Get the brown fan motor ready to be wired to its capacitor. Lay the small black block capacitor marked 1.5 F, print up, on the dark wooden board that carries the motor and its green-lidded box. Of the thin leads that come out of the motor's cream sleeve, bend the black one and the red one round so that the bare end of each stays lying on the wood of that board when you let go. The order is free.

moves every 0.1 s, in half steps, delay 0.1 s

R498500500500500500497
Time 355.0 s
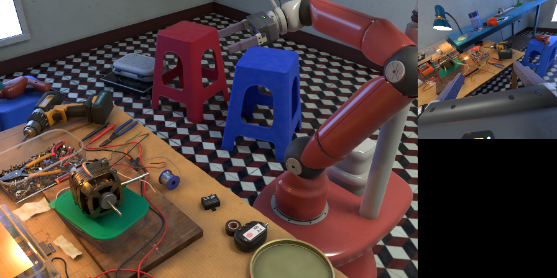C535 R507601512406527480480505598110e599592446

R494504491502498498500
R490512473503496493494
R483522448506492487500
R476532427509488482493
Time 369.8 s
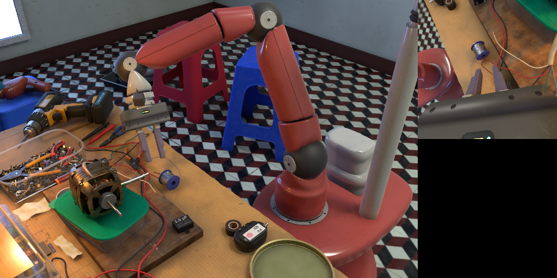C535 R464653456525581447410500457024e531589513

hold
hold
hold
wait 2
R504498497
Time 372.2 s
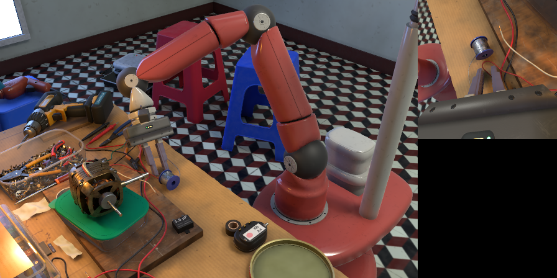C535 R467662453528580448412500452015e528591515

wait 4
R504504497
hold
hold
R502486498
R500466498500502500500
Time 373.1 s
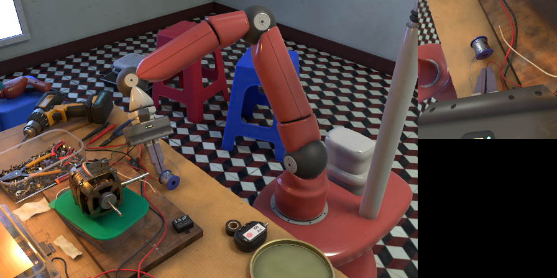C535 R467662454529580448412500452001e528591515

R495446493498506498500
R492438485493510497500
R487448470489518498500e509494494
R484462454485528496500
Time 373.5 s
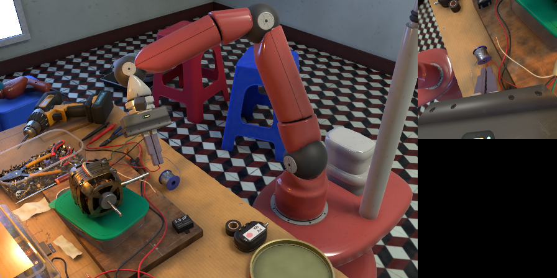C535 R466653452527579445410500456001e530589512

R481476444485532494500
R479486445485532494500
R479498445483532497500
R477506445484532499500
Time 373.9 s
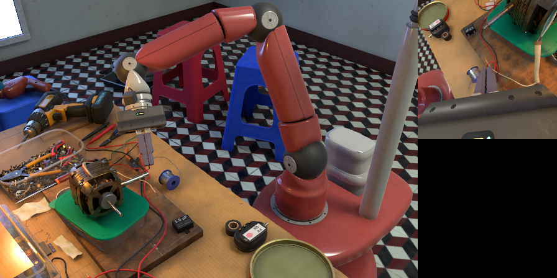C535 R462647441517572432403500476001e532588510

R477514445484532499500e498502502
R475520447484532501500
R474522452484530501500
R472520462486528500500
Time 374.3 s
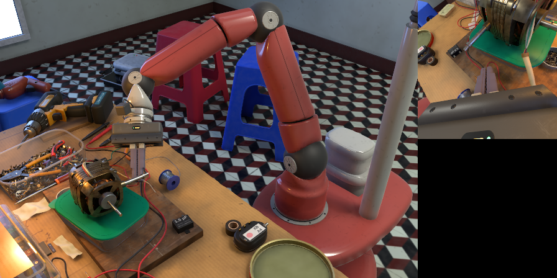C535 R456650429501563422400500499001e532588510

R468514493490518502500
R469506519
R476508524
R488512514500500500515
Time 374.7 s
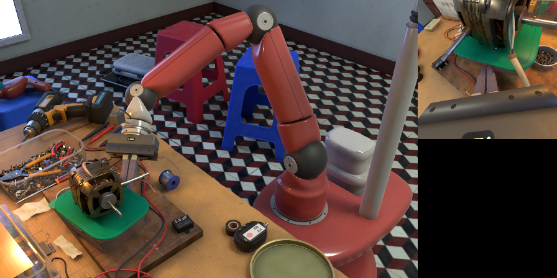C535 R450653427490557419401500512001e528590512

R499510504
hold
hold
hold
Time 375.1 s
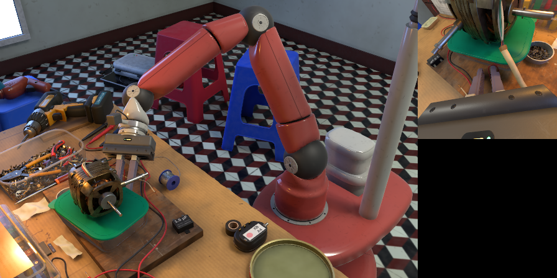C535 R448655429490557418401500513016e527591514

hold
hold
hold
hold
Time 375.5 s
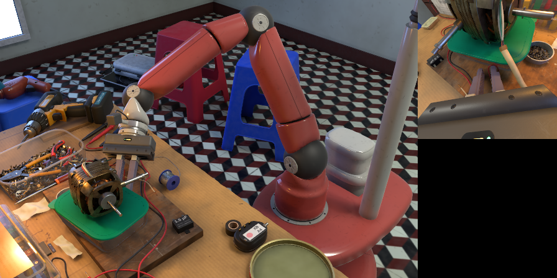C535 R448655429490557419401500513016e527591514

hold
hold
hold
R502490514
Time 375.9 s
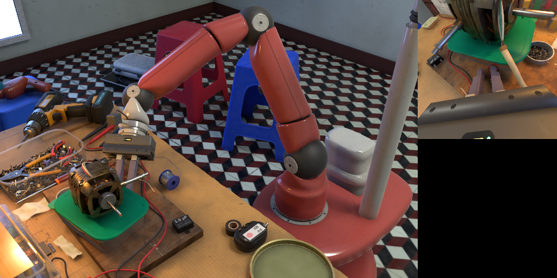C535 R448655429490557419401500513016e527591514

R505482530
R506476539500502500500
R507474543502508500500e537486504
R504472550504518499500e553478491
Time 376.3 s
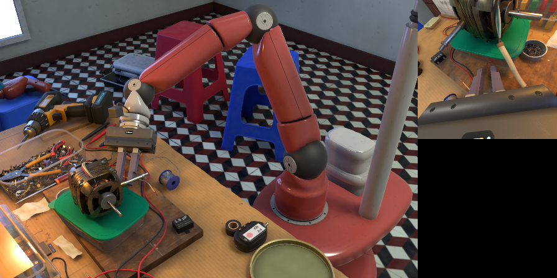C535 R449652434489557419401500513016e530590514

R501472557506528499503
R499472557506534497500
R499472557506536497500
R499476557506534497500
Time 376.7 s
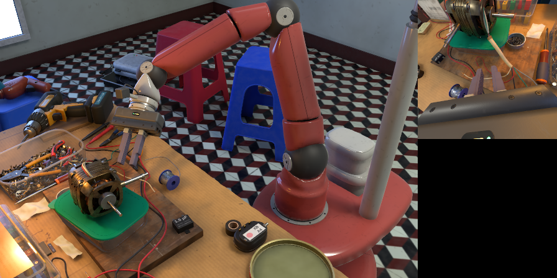C535 R449646445475560424405501531019e544584508

R499484555506532497500e551480449
R499492557504534497500e547494490
R500496563504536497503e548502521
R503502570504536497500e548506535
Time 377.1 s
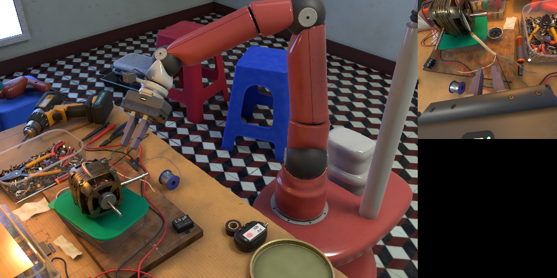C535 R448643457459563435416501554019e556579499

R506510572504536499500e547508537
R506516572502536500500e544510535
R508520572502536498500e539510530
R508522574502538498500e536510521
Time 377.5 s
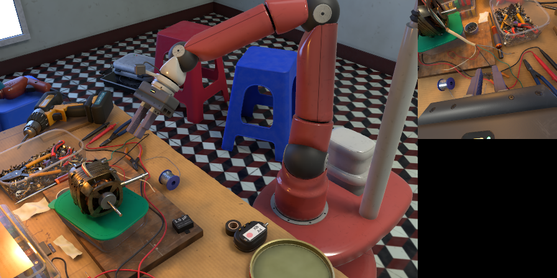C535 R449645472444565449433501575022e565581507

R508522574504538497500e533508515
R508524574504536497500e528512524
R508524572502536498500e525516532
R506518562502530498500e521516529
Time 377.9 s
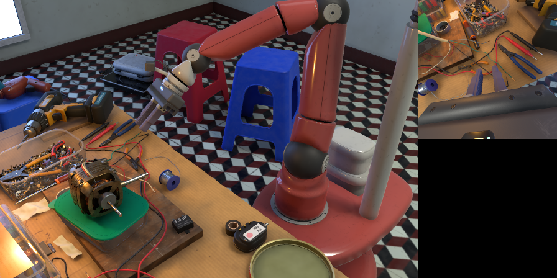C535 R451650488433567467456500590022e573583512

R505512546502522498500e513510520
R502508524500514498500e508504511
R501504508
R500500500
